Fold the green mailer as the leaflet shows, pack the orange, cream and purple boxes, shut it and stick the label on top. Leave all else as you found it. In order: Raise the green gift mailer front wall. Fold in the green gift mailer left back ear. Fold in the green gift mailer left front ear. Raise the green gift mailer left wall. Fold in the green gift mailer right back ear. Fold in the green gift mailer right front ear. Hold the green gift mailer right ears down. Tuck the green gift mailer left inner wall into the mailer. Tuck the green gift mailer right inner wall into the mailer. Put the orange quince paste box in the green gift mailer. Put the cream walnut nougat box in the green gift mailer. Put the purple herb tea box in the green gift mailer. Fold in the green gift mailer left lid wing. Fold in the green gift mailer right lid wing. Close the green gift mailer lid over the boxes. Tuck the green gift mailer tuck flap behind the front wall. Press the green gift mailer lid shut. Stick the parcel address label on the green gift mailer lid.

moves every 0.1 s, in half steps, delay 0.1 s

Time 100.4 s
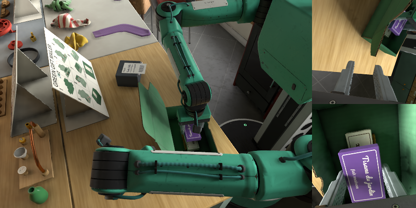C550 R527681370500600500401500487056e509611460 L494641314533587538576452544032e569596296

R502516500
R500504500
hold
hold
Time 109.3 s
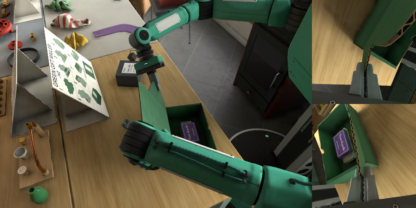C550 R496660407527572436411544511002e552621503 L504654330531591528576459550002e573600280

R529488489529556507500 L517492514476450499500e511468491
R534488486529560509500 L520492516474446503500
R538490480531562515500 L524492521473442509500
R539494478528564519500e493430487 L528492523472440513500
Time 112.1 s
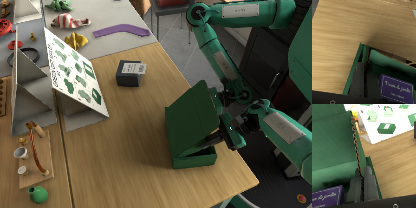C550 R524671396401515495495506600002e541618470 L532664344421559487476490597002e582584272

hold
L502502504498502496540
L502502504498502496540
R502502498 L500502504496502498540
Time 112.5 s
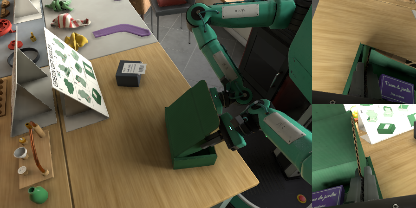C550 R525671396401515495496506600002e541618470 L533664344421559487476490597008e582585272

L500500502498500498535
hold
L502498500500500500500
L504496500
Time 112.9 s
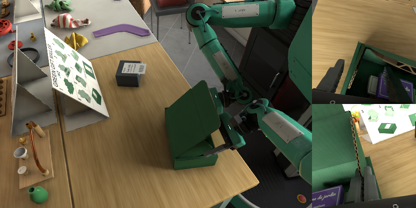C550 R525671395401515494495506600002e541618470 L532665345422561486476491597064e581584273

L516486502
L530474503498502500500e508480499
L536464498494510495500e523466488
L532462487491520491500e546454469
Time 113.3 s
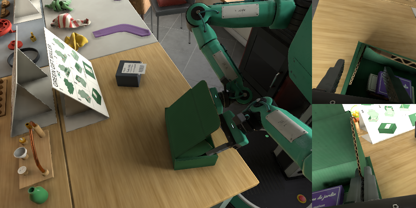C550 R525671395401515494495506600002e541618470 L535662345421560487477491597064e582583272

L516464467482534482500e575464436
L499466452475548475500e603492406
L490462445473558471500e614494410
L492456445473560471500e605470439
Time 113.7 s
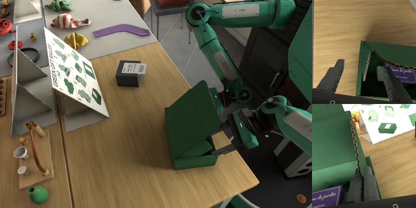C550 R525671395401515494495506600002e541618470 L539655339427569497500505600064e597576260

L493448451473560471500
L493444457473558473500
L493444457473556473500e545476489
L495444455473556473500e524514482
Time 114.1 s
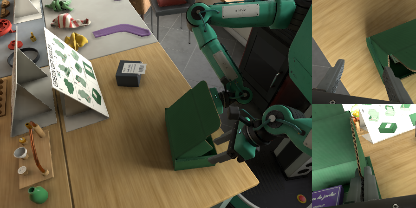C550 R525671395401515493494506600002e541618470 L537645328445583510544518588064e616568251

L496446461473558471500e499526488
L487456495471560471500
L476466540471560471500
L467482587475552475500
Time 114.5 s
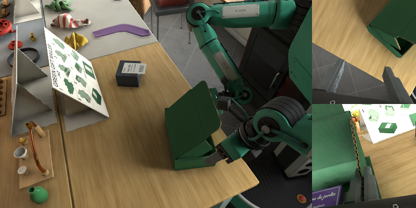C550 R525671395401515494494506600002e541618470 L535635321468594512579520558064e617569250

L462494611480542480500e386466606
L461502617482538482500e389474617
L464502611484534484500e401486616
L473508606487526489500e416496606
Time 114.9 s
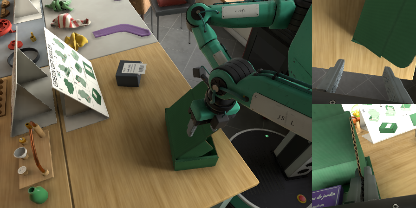C550 R525671395401515493494505600002e541618470 L527632340487599504596512526064e595562270

L484516595493514493500e436504586
L503522567e462506552
L520524540
L530526519502500502500
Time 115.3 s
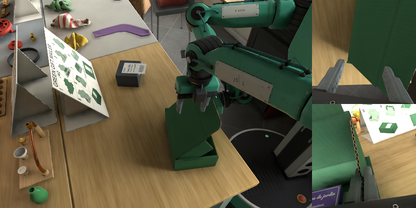C550 R525671395401515493494505600002e541618470 L523636360494600499599506513064e581561288

L535526508
L532532503
L526536503
L522542502e494512501
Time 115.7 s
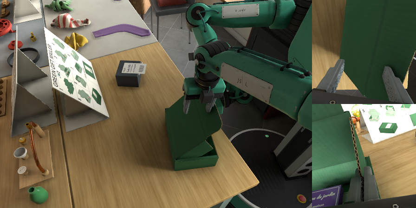C550 R525671395401515493494505600002e541618470 L529641363493600499599507513064e581562288

L518546502
L506548501
L496546500
L486540499
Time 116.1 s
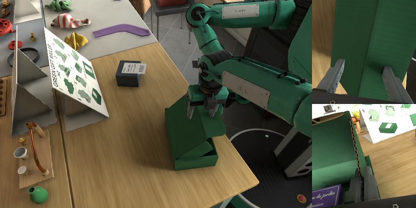C550 R525672395401515493494505600002e541618470 L532649363494600500599506513065e580565288

L480532498
L486522497
hold
L498504498
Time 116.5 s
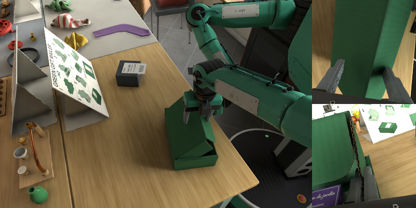C550 R524671395401515494494505600002e541618470 L529655363494600500599506513065e577569288

hold
R504498500498498500528 L500502500498500502470
L500508500
R506498501 L500514500500500502500
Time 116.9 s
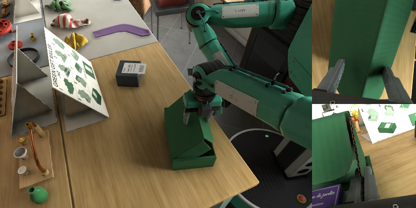C550 R524671395401516494495505600012e541618470 L529656363494600499599506512053e577569289

R520496502500500500500 Le496502504
R536494504
R548490517504500500500e504526515
R549488535508498501500e521568565 L500504498500500502500
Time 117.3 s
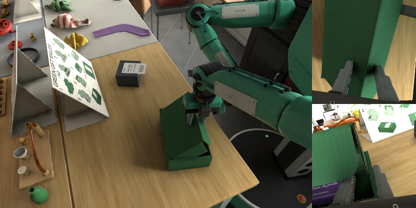C550 R528671396401516493494505600030e541619469 L529658363493600499599507512036e577569289

R529486567514494501500e539568621 L506510499499498512500
R500486593520492502500e552534652 L512518501496498522500
R477486606534488504500e565494666 L518524502495500530500
R458490606548482505500e581470668 L520528502494500534500
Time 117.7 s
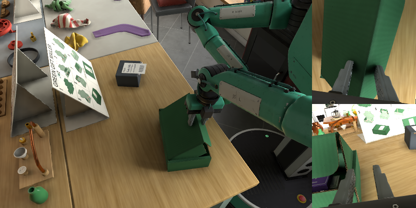C550 R534668408402516492491496599030e548629490 L530659363486599498598515513036e578567289

R443496600560476506500e594454659 L518530500496500534500
R433498597566474507500e598442639 L516532500496500534500
R429500595570472507500e604448618 L514532500496500534500
R432502591568474505500e606462602 L514530500497500532500
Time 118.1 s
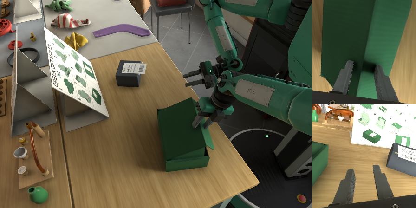C550 R522667430403517483477456587030e566620523 L534666363462592495592538512035e578564292

R457500560544482503500e572482560 L508518499498500522500
Re526494521 L504508498
R500498498
hold
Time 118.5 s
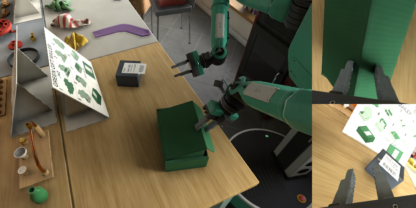C550 R513668443405521477469430565030e581615537 L536670364448585493585552511035e576565295

hold
R493496491503496494500 L500494498500500496530
R480496480508490485500 L500488498501500492500
R465494466513486475500 L498482498501500488500
